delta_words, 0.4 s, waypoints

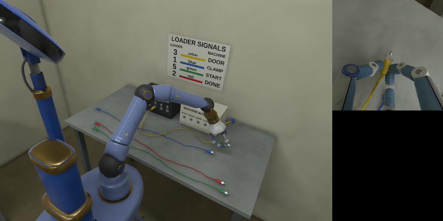R 341 808 901, 46 86 -19, -53 10 -85, 8, tips 0 -17 145, 6 7 142, -6 8 142. Base. Camera 874, 2 55 83, 100 -3 0

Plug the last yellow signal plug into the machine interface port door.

R left 35 up 18 away 22 tipnear 2 ccw 18 tipleft 1 open 2t500526484i488480486m516481484 B500500500
